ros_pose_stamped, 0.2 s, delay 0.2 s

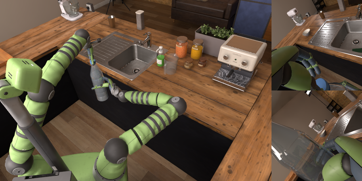R 630 -89 187, 22 97 -8, 98 -21 3, 73, tips 10 2 147, 22 89 144, 5 90 145. L 641 -111 381, -1 1 -100, -98 -19 1, 57, tips 15 -5 146, 23 -77 144, 6 -77 144. Camera -459 -363 1110, 73 0 -69, -8 -99 -8
right_pose: {position: {x: 0.6302, y: -0.0890, z: 0.1872}, orientation: {x: -0.566, y: -0.468, z: -0.536, w: 0.417}}
right_gripper: {position: 0.0729}
right_thumb: {thumb_x: 0.0102, thumb_y: 0.0018, thumb_z: 0.1475}
right_index: {index_x: 0.0220, index_y: 0.0894, index_z: 0.1444}
right_middle: {middle_x: 0.0049, middle_y: 0.0899, middle_z: 0.1449}
left_pose: {position: {x: 0.6407, y: -0.1106, z: 0.3807}, orientation: {x: 0.772, y: -0.636, z: -0.007, w: 0.001}}
left_gripper: {position: 0.0573}
left_thumb: {thumb_x: 0.0148, thumb_y: -0.0045, thumb_z: 0.1457}
left_index: {index_x: 0.0232, index_y: -0.0768, index_z: 0.1436}
left_middle: {middle_x: 0.0058, middle_y: -0.0767, middle_z: 0.1436}

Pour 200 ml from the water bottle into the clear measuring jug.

right_pose: {position: {x: 0.6304, y: -0.0894, z: 0.1892}, orientation: {x: -0.567, y: -0.471, z: -0.535, w: 0.413}}
right_gripper: {position: 0.0575}
right_thumb: {thumb_x: 0.0157, thumb_y: 0.0358, thumb_z: 0.1489}
right_index: {index_x: 0.0210, index_y: 0.0584, index_z: 0.1384}
right_middle: {middle_x: 0.0055, middle_y: 0.0726, middle_z: 0.1408}
left_pose: {position: {x: 0.6418, y: -0.1081, z: 0.3812}, orientation: {x: 0.403, y: -0.915, z: -0.003, w: 0.001}}
left_gripper: {position: 0.0570}
left_thumb: {thumb_x: 0.0148, thumb_y: -0.0048, thumb_z: 0.1457}
left_index: {index_x: 0.0233, index_y: -0.0766, index_z: 0.1436}
left_middle: {middle_x: 0.0060, middle_y: -0.0769, middle_z: 0.1441}
